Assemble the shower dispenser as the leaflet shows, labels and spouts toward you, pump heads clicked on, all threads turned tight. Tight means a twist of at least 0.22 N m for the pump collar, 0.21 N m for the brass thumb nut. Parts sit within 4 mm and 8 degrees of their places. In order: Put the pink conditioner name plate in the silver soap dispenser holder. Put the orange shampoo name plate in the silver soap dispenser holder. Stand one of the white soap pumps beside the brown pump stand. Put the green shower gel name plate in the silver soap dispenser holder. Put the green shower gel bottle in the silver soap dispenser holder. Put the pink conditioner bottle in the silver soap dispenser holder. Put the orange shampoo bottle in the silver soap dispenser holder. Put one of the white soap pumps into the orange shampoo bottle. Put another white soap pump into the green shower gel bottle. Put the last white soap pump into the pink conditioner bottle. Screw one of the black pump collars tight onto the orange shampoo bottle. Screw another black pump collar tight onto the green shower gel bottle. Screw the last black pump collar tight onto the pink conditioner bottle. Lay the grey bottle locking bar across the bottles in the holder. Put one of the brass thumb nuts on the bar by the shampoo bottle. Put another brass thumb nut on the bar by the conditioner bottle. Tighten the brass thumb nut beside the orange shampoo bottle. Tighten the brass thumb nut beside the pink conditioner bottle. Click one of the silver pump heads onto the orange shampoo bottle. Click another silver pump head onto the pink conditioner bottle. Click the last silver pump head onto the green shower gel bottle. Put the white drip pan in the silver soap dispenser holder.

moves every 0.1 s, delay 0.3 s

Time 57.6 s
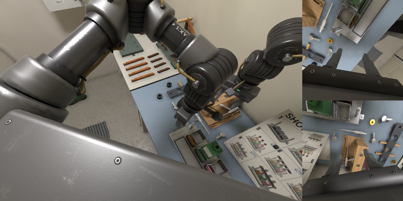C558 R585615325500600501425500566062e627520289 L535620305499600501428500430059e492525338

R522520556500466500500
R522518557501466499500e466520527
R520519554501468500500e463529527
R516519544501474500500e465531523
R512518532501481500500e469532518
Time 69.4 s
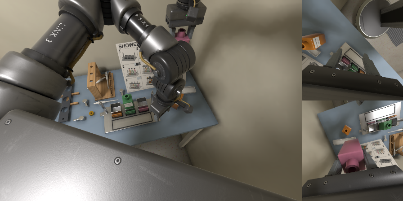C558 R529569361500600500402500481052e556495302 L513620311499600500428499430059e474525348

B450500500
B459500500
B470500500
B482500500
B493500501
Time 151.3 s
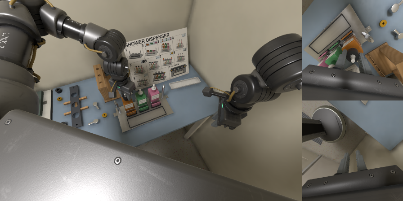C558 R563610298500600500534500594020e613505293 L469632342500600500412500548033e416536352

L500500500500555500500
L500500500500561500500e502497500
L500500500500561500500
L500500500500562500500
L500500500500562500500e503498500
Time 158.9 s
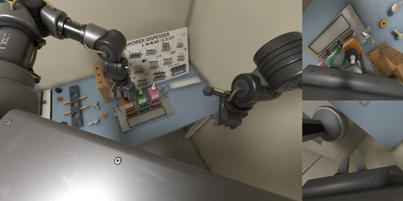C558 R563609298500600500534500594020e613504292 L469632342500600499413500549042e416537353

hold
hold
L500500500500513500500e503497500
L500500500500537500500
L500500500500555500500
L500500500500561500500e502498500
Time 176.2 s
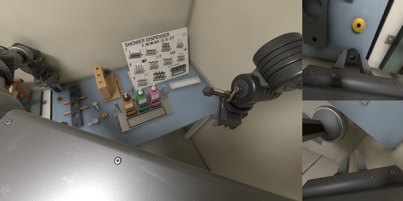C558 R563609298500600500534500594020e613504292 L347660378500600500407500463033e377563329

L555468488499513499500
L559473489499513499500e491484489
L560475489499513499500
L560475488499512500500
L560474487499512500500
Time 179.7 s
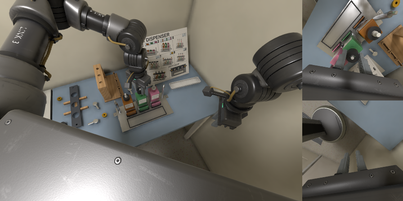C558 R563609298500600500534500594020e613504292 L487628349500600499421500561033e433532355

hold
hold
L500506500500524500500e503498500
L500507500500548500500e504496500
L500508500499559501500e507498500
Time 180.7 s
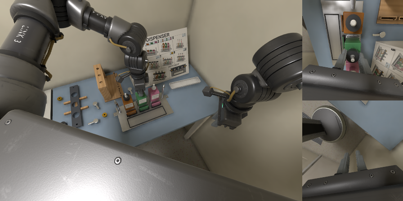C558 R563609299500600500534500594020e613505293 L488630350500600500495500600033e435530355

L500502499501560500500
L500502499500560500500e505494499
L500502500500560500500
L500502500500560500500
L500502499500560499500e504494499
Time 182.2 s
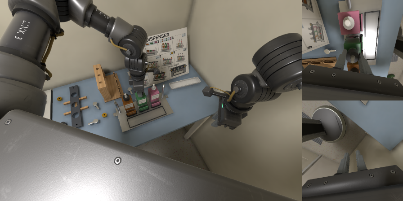C558 R563610298500600500534500594020e613505292 L487632349500600500494500400033e438526354

L500500500499560500500
L500500500499560500500
L500500499499556500500
L500500499499535500500
L500500499499514500500
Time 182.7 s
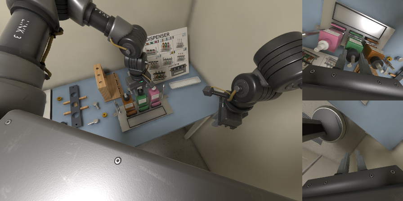C558 R563609298500600500534500594020e613504292 L487631349500600500409500459033e439525354

hold
hold
L500499499500500500510
L500499499500500500509
hold
L500500500
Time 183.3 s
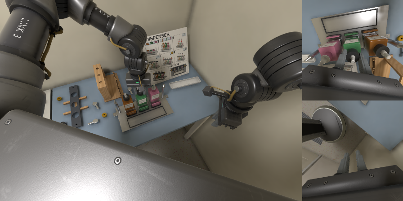C558 R563609298500600500534500594020e613504292 L487631349500600500400500500033e439524354

hold
hold
L500500500500496500500
L500500500500475500500
L500500500500453500500e498504501
L500500500500441500500
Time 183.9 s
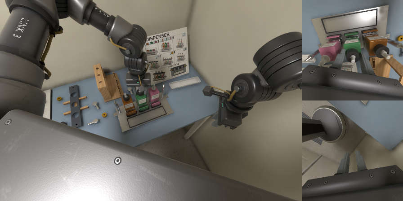C558 R563609298500600500534500594020e613504292 L487631349500600500400500500042e439523354

L500500500500438500500
L500500500500437500500
L500500500500438500500
L500500500500439500500e497506501
L500500500500439501500
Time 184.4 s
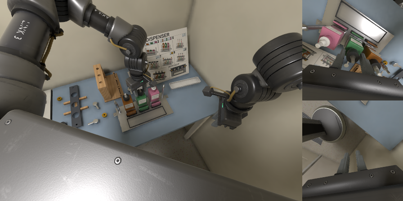C558 R563609298500600500534500594020e613504292 L487632349500600500429500430042e438526354

L500500500500439500500
L500500499500438500500e496506501
L500500499500438500500
L500500500500439500500
L500500500500438500500
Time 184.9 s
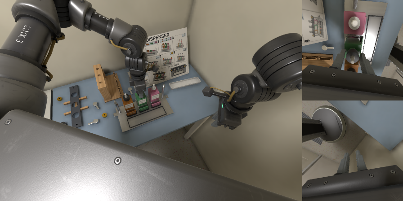C558 R563610298500600500534500594020e613505292 L487632349500600500532500405042e435531355

L500500500500438500500e499505500
L500500500500438501500
L500500500500438501500
L500500500500438500500
L500500500500438500500e498507500
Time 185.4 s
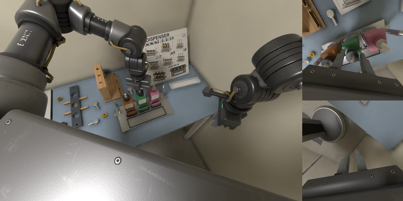C558 R563610298500600500534500594020e613505293 L487632349500600500599499487042e434535355

L499500500500438500500
L500499500500438500500e499502500
L500500499500438500500e501494500
L501500499500438500500
L500500500500438500500e499502500
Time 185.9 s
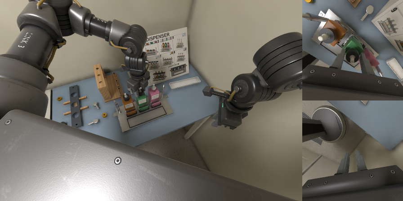C558 R563609298500600500534500594020e613504292 L487631349500600500556500583042e433538355

L500500500500438500500
L499500500500439500500
L500500500500442500500e500505500
L500500500500462500500
L500499500500485500500
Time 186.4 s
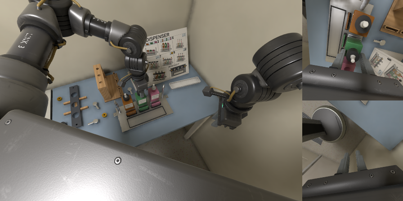C558 R563609298500600500534500594020e613505292 L487632349500600500450500586042e432538356

hold
L500500500
L500500500500501500460
L500500500500500500460
L500500500500500500460
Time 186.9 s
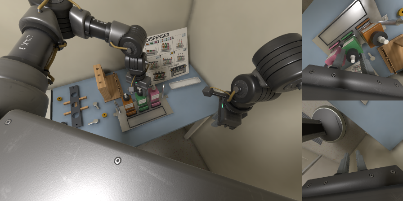C558 R563610298500600500534500594020e613505292 L487632349500600500411500546042e432540356

L500500499500500500490
L500500499500504500490
L500500500500525500490
L500500500500548500500
L500500500500559500500e502491500
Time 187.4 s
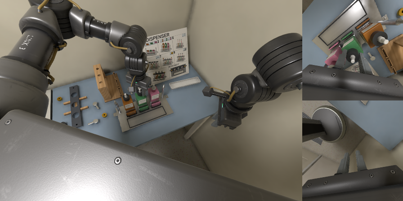C558 R563610298500600500534500594020e613505292 L487632349500600500412500547033e432540356

L500500499500562500500
L500500499500562500500
L500500499500562500500
L500500499499562500500e504493499
L500500500499562500500
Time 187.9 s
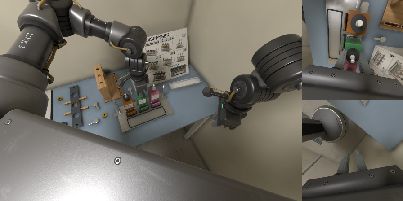C558 R563610298500600500534500594020e613505293 L487632349500600500481500598033e433538356

L500500499500563500500
L500500499500562500500e505492499
L500500499500562500500
L500500500500562500500
L500500500500562500500
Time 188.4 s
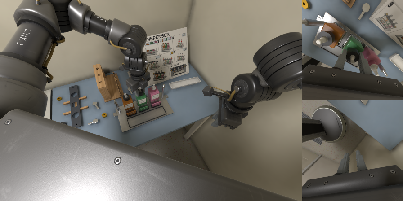C558 R563609298500600500534500594020e613504292 L487632349500600500580500560033e434534355

L500500500500562500500e505491499
L500500499500562500500
L500500499500562500500
L500500499500562500500
L500500500499563500500e504493499
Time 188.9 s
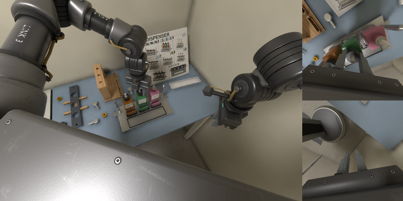C558 R563609298500600500534500594020e613504292 L487632349500600500589500455033e436530355

L500500500499562500500
L500500500499562500500
L500500499500562500500
L500500499500562500500e500501500
L500500499500562500500
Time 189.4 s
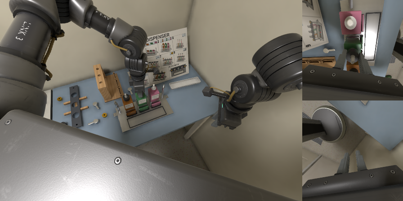C558 R563610298500600500534500594020e613505292 L487632349500600500499500400033e438527354

L500500499499562500500
L500500499499562500500
L500500499499558500500e505492498
L500500499499537500500
L500500499500514500500
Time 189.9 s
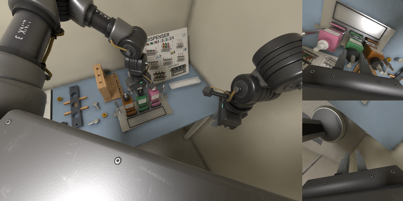C558 R563610298500600500534500594020e613505292 L487632349500600500410500457033e439526354

hold
hold
L500500500499500500510
L500500500499500500509
hold
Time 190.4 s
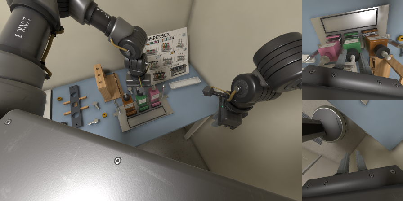C558 R563609298500600500534500594020e613504292 L487632349500600500400500500033e440523354

hold
hold
hold
L500500500500496500500
L500500500500475500500
L500500500500453500500
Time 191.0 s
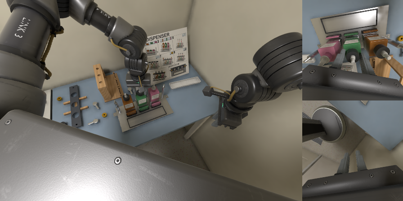C558 R563609298500600500534500594020e613504292 L487632349500600499400500500042e440523354

L500500500500441500500
L500500500500438500500e497506501
L500500500500438500500
L500500500500438500500
L500499500500438500500
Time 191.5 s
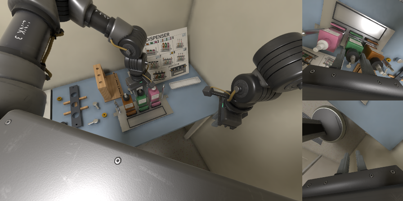C558 R563609298500600500534500594020e613504292 L487632349500600499421500438042e438526354

L500499500500438501500
L500500499500439501500e499505501
L501500499501439500500
L500500500501438500500
L500500500500438500500
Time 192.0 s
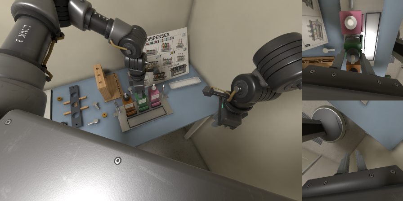C558 R563609298500600500534500594020e613504292 L487632349500600499521499402042e436530355

L499500500500438500500e499506500
L500500500500438500500
L500500500500437500500
L500500500500438500500e497506501
L500500500500439500500
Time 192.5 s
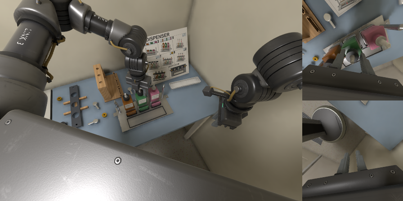C558 R563609298500600500534500594020e613504292 L487632349500600500597500476042e435533355

L500500500500438500500
L500501499500437500500
L500500500500438500500e498505500
L500500500500438500500e500498500
L500499500500438500500e504493499
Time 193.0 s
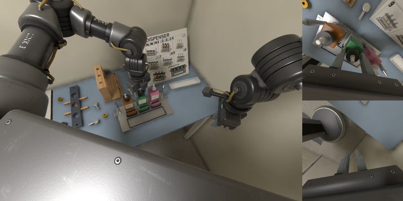C558 R563610298500600500534500594020e613505293 L487633349500600500564500577042e433538356

L500499499500439500500
L500500499499438500500
L500500500499438500500e499506500
L499500500500442500500
L500500500500463500500
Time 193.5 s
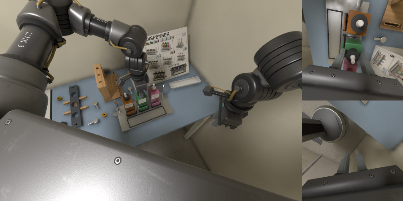C558 R563609298500600500534500594020e613504292 L487631349500600500460500592042e433537356

L500500500500485500500
hold
hold
L500500500500500500460
L500500499500500500460
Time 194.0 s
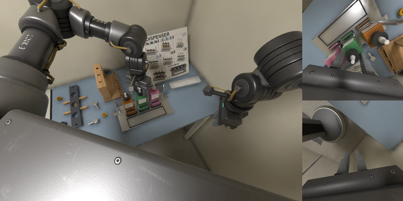C558 R563609298500600500534500594020e613504292 L487632349500600500412500547042e432539356

L500500499500500500463
hold
L500500500500504500500
L500500500500525500500
L500500500500548500500e502493500
L500500500500560500500
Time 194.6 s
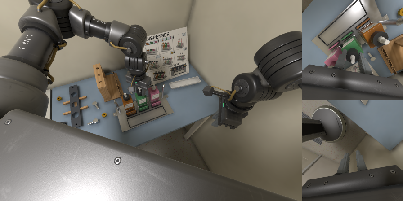C558 R563609298500600500534500594020e613504292 L487632349500600500411500547033e432539356

L500500499500562500500
L500500499500562500500e502494500
L500500499500562500500
L500500499499562500500e505491499
L500500499499561500500
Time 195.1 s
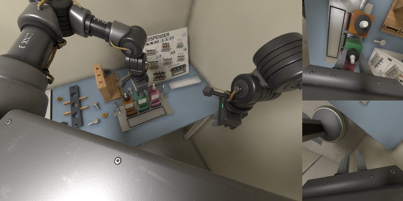C558 R563609298500600500534500594020e613504292 L487632349500600500471500596033e433538356

L500500499500562500500
L500500499500562500500
L500500500500562500500e506492499
L500500500500562500500
L500500500500562500500
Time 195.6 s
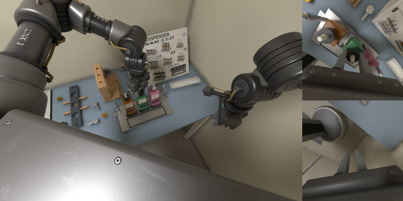C558 R563609298500600500534500594020e613504292 L487632349500600500573500569033e434534355

L500500499500562500500e504493499
L500500499500562500500
L500500499499562500500
L500500500499562500500e504492499
L500500500499562500500
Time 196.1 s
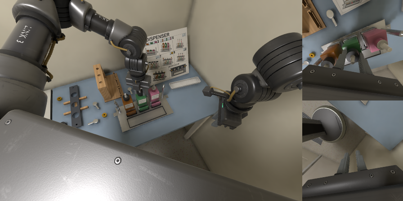C558 R563609298500600500534500594020e613504292 L487633349500600500594500465033e436530355

L500500499500562500500
L500500499500562500500e500501500
L500500499500562500500
L500500500499562500500
L500500500499563500500
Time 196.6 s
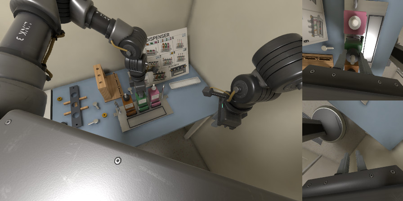C558 R563610298500600500534500594020e613505292 L487633349500600500510500400033e439527354

L500500499500562500500e499504500
L500500499500561500500
L500500499499558500500
L500500500499537500500
L500500499500514500500
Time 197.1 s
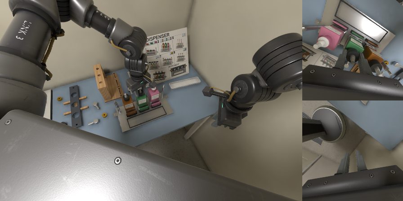C558 R563609298500600500534500594020e613504292 L487633349500600500415500448033e438526354

hold
hold
L500500500499500500510
L500500500499500500509
hold
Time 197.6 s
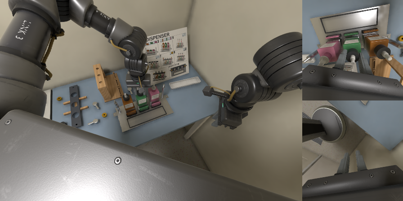C558 R563609298500600500534500594020e613504292 L487633349500600500400500500033e439526354

hold
hold
hold
hold
hold
hold
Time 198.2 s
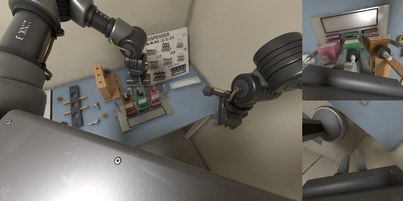C558 R563609298500600500534500594020e613504292 L487633349500600500400500500033e439526354

hold
L500500500500496500500
L500500500500476500500
L500499500500453500500
L500500500500440500500
L500500500500438500500e497506501
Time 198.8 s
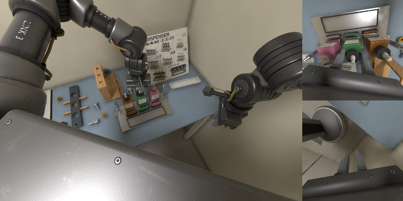C558 R563609298500600500534500594020e613504292 L487633349500600499400500495042e439526354

L500500499500438500500
L500499499500439500500
L500500500500439501500
L500500500500438500500
L500501500500438500500e499506500
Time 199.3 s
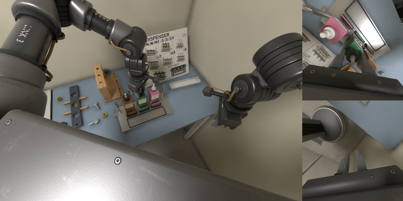C558 R563609298500600500534500594020e613505292 L488633349500600499456500410042e437530355

L499500500500438500500
L500499500500439500500
L500499500500438500500
L500500500500438501500
L500500500500438501500e499506501
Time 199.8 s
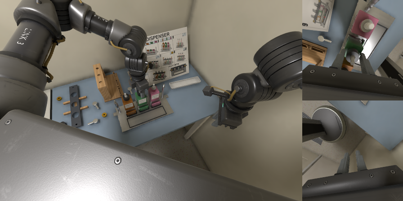C558 R563609298500600500534500594020e613504292 L487632349500600499561499421042e435533355

L500500500500438500500
L500500500500438500500e499505500
L500500499500438500500
L500500499500438500500e500501500
L500501500500439500500e502494500
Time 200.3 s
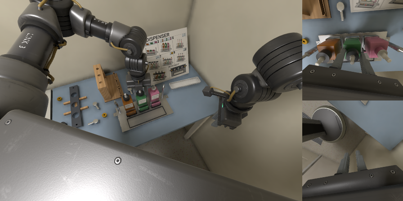C558 R563610298500600500534500594020e613505292 L487633349500600500598500520042e433538356

L500500500500439500500
L500500500500438500500
L500500500500438500500e499505500
L500500500500437500500e502494500
L500499500500438500500
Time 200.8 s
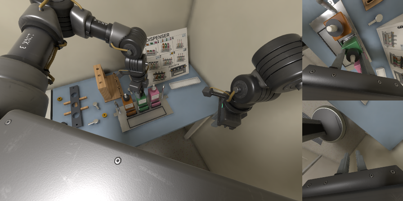C558 R563610298500600500534500594020e613505293 L487633349500600500525500597042e433538356

L500499500499438500500e499499500
L500500499499443500500
L500500500500463500500
L500501500500485500500
hold
